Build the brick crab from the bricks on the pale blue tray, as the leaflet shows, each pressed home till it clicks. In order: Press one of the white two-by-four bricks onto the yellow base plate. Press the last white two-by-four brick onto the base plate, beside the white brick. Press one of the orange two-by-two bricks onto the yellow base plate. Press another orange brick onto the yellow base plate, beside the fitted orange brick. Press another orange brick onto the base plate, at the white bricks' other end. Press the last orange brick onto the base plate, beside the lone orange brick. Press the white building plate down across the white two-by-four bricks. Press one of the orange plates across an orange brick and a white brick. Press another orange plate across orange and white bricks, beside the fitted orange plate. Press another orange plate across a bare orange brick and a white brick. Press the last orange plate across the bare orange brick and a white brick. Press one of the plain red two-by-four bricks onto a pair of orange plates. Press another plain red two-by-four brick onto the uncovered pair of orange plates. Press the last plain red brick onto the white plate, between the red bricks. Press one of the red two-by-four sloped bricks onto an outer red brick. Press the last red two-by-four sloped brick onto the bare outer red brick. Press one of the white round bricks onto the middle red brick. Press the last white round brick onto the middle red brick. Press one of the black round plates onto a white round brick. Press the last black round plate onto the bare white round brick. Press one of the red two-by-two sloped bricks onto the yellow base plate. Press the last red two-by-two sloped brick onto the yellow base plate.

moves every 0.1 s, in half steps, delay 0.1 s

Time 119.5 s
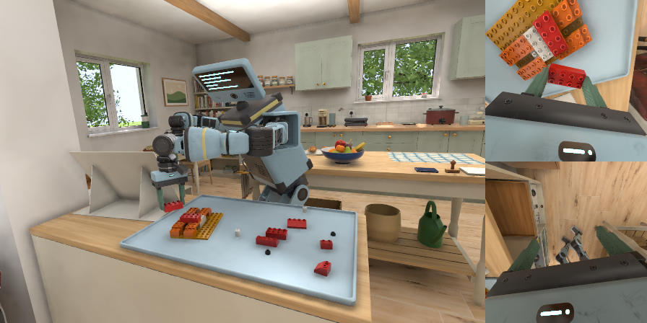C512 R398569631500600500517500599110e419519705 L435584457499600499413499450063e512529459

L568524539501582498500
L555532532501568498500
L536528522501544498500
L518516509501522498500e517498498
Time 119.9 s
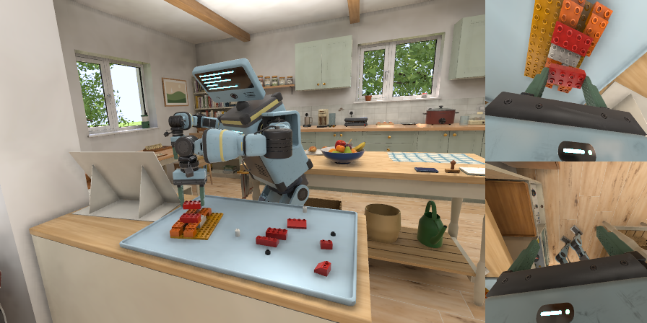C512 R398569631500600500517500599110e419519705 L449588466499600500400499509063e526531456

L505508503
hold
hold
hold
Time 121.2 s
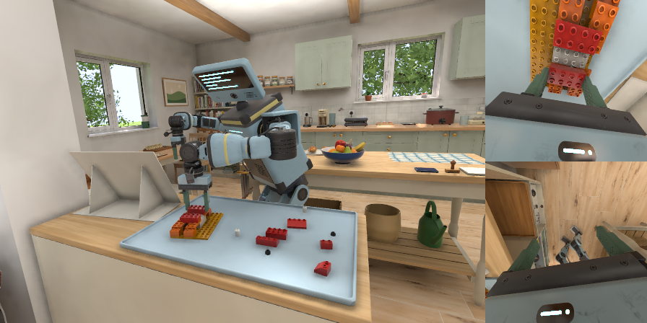C512 R398569631500600500517500599110e419519705 L452592466499600501402499520063e528532456

L500510500
L500520500
L500528500
L500528500
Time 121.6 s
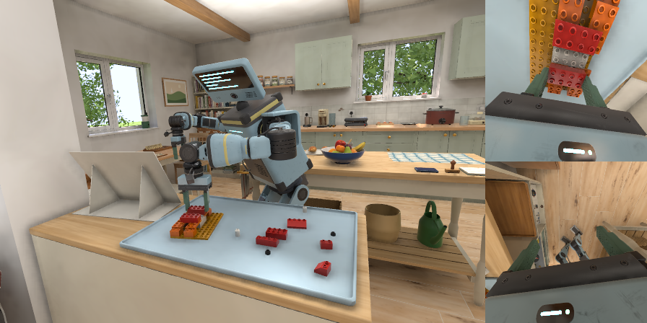C512 R398569631500600500517500599110e419519705 L452592466499600501402499519063e528532456

hold
hold
R496490491 L500514500
R494478481500498500500 L500506500
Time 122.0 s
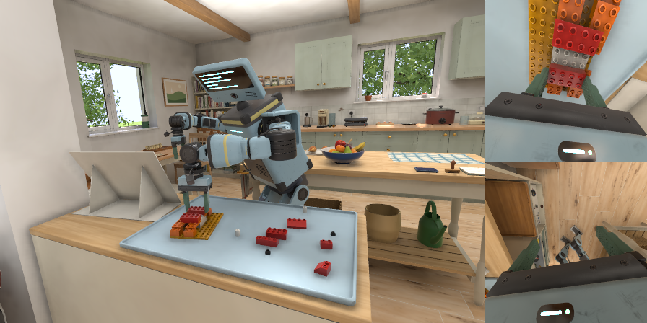C512 R398569631500600500517500599110e419519705 L452593466499600501402499519063e528532456

R491460457500492500500 L500504500
R488446433500488500472 L500502500501500498514
R484448407500484500500 L500500500501500498508
R482462390500480500500e454462399
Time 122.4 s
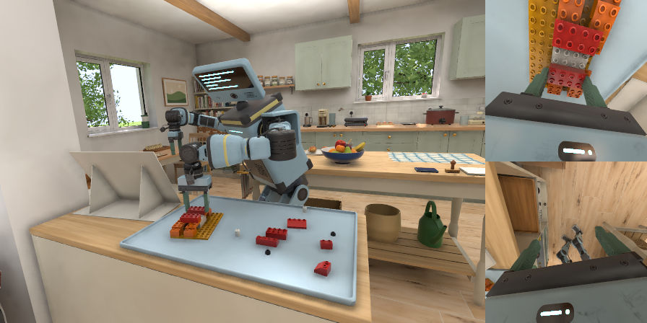C512 R396560619500600500510500599099e414515697 L452593466500600501402500519071e528532456

R479480382500480500500 L500488500
R479494382502480501500 L500472500
R481502383500480500500 L500450500
R479504387499480502500 L502432501
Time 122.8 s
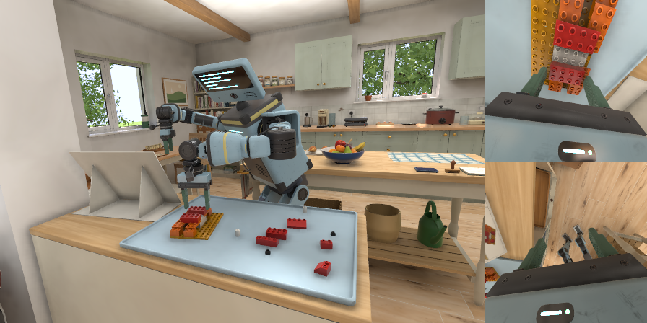C512 R392556594501600501495499600082e404508673 L452589466500600501402500519071e528531456

R480506401499482502500e491498402 L509422509500504500500
R486510420499486502500e498500424 L519422524500510500489
R491510450497492501500e500500453 L538434548498522499500
R494508477497496501500 L554450568498532499500e530480498
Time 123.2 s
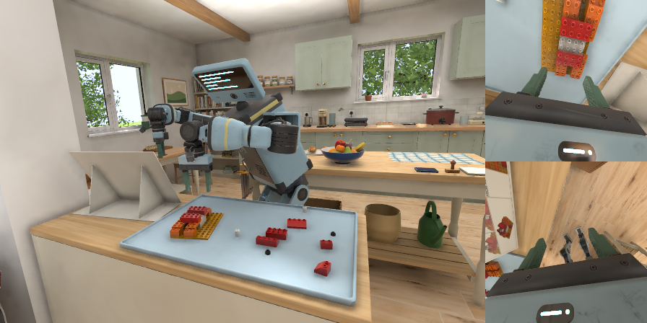C512 R389557574500600501483499598082e402508651 L454572470500600501403499525063e529527455

R497504494 L558478574498534499500e535486498
L553500567500530500500
L535512544500520500500
L518510521501510498500
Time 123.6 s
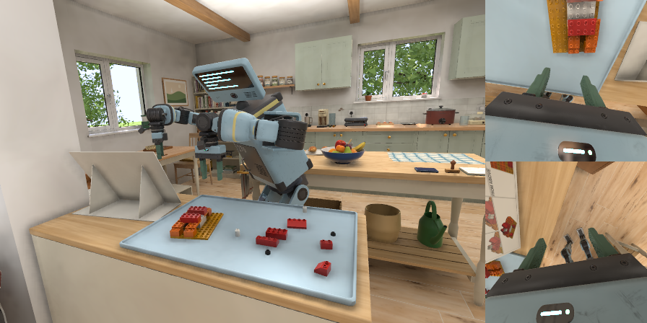C512 R388558572500600500482500598082e402508648 L466568485499600500412500547060e536524455

R500500500 L504504509501504498500
hold
L500502500
hold
hold
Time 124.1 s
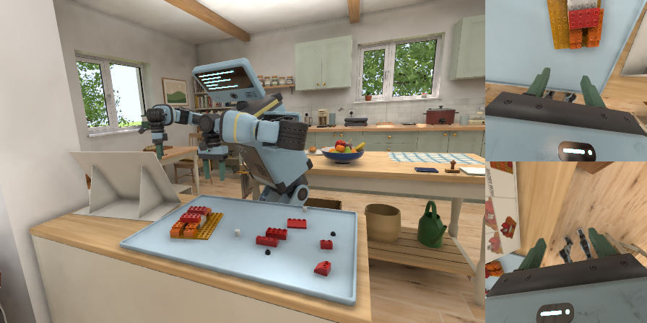C512 R388558572500600500482500598082e402508648 L467569486500600500413500549060e537525455

hold
B500502504
B499506516
B498511533
B496516549
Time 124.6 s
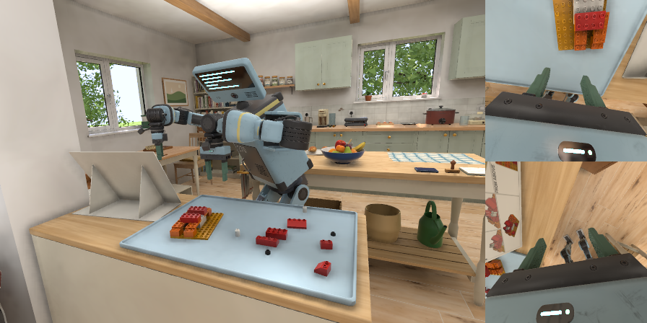C512 R389558567500600500479501598082e402508645 L472569483500600500411500546060e540525454

B495520560
B495522565
B495522565
B495520560
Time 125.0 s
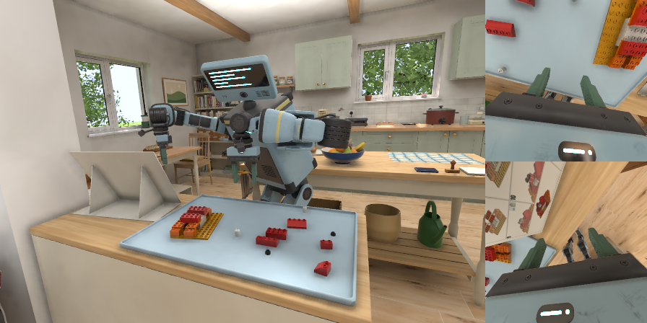C512 R405558536500600500461500592082e402508617 L500569468500600500404500529060e570525453

B496516551
B497512537
R496500503500500500500 B499507520
B500503510
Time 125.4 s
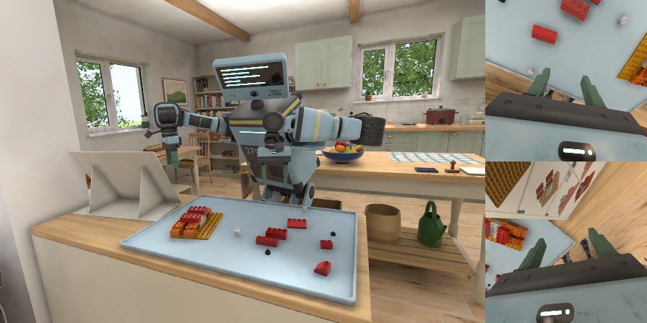C512 R420558514500600500449500586082e406508592 L524569461500600500401500516060e598525456

R497502501 B501505516
B502511532
B502517548
B502521559
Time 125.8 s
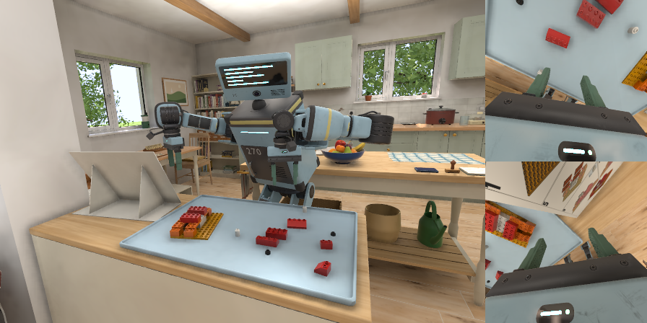C512 R426558504500600500443500582082e408508582 L534569458500600500400500509060e608525458

B503523565
B503523565
B502521559
B502517548
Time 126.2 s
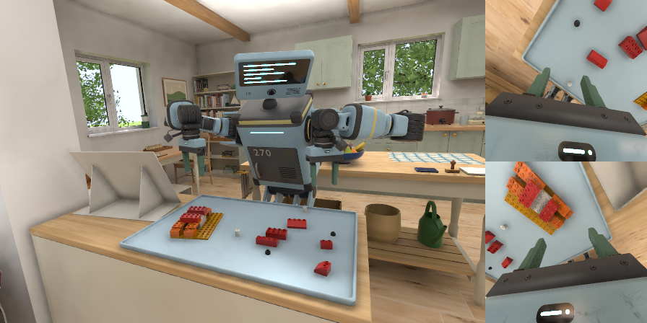C512 R452558477500600500428500570082e418508550 L567569452500600500401500489060e638525466

B501512534
B501506517
B501503510
B503505519
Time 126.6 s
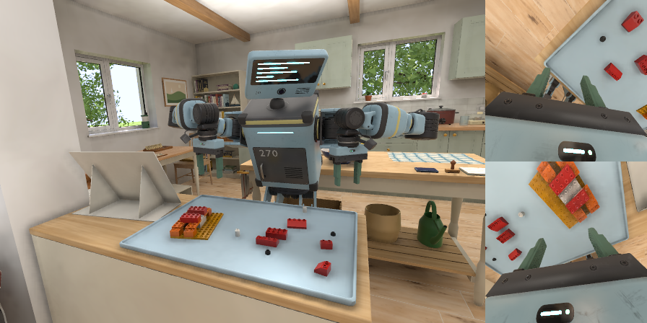C512 R466558466500600500422500563082e427508533 L582569452500600500402500481060e655525473

B506510536
B509516551
B510520561
B510521566
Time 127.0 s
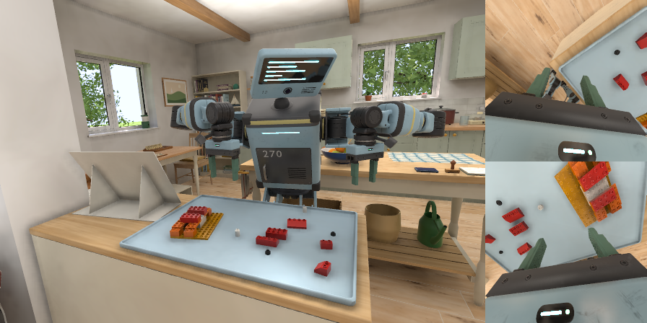C512 R483558452500600500415500553082e435508518 L600569452500600500405500469060e667525480

B510520565
B509518558
B508515547
B506510532
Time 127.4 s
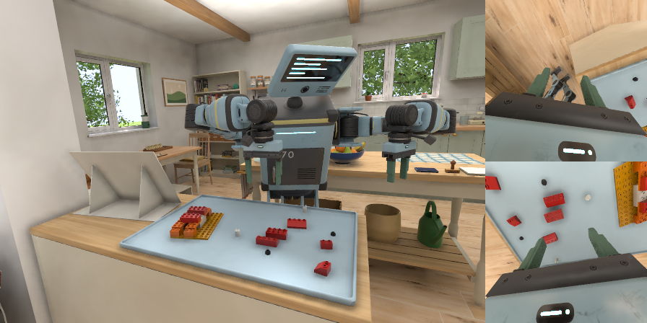C512 R514558435500600500407500537082e455508490 L629569457500600500412500452060e690525497

B502504515
hold
hold
hold
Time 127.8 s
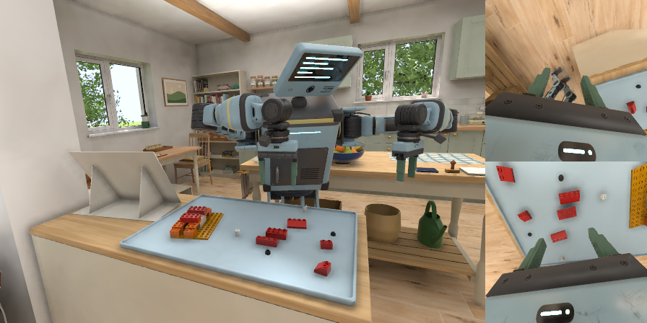C512 R521558432500600500406500533082e463508482 L635569459500600500414500448060e697525504

hold
hold
hold
hold
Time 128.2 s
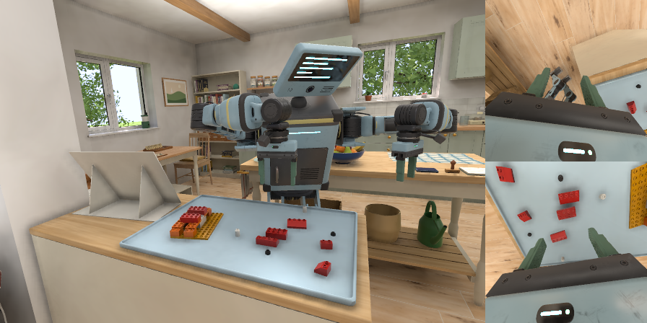C512 R521558432500600500406500533082e462508482 L635569458500600500414500449060e696525503

R500494500
R498490499
R493494496
R488504493500502500500
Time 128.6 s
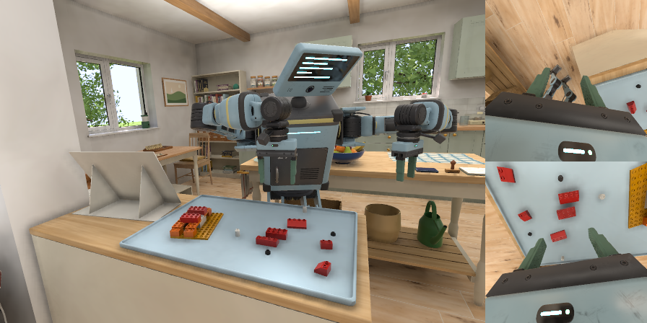C512 R521557432500600500406500533082e462507482 L635569458500600500414500448060e696525503

R490528493
R496554495
R500570500
R499574502
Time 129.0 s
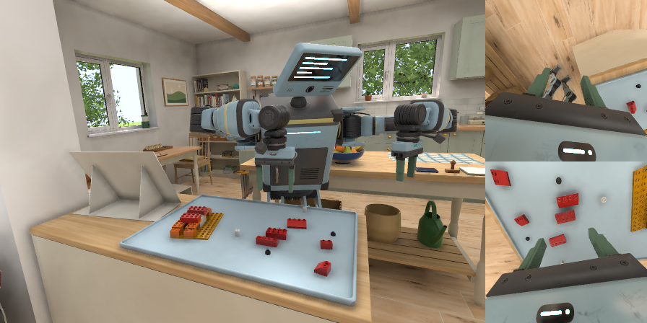C512 R519565431500600500406500534082e461511482 L635569458500600500414500449060e696525503

R499576502
R500576500
R500574500e500530496
R500568500e502524496
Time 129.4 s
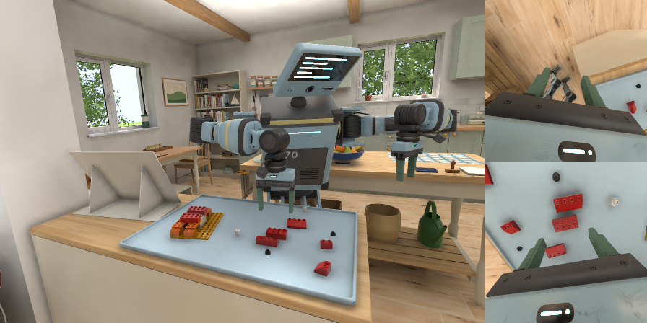C512 R519581431500600500406500534082e460519481 L635569458500600500414500448060e696525503

R500550500
R500530500
hold
R500504500
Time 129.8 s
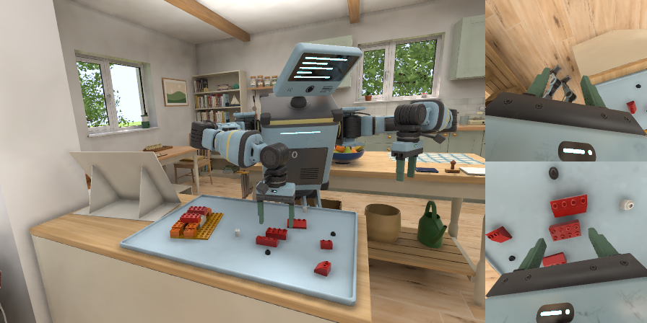C512 R519591431500600500406500534082e461523480 L635569458500600500414500448060e696525503

R500500500
hold
R500502500
R500514500
R501528498498498499500
R501534498
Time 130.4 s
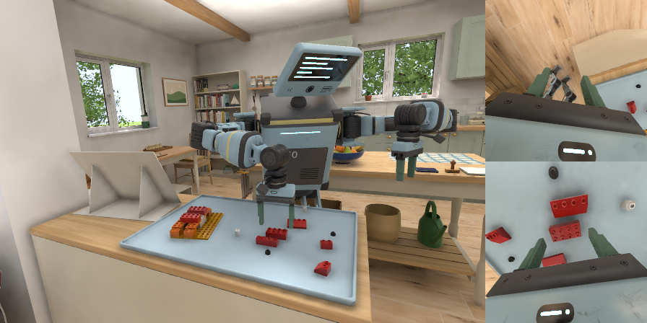C512 R519592431500600500406500534082e461524480 L635569458500600500414500448060e696525503

R500530500500500500492
R500518500
R501508498500500500460
R501502498498500499460
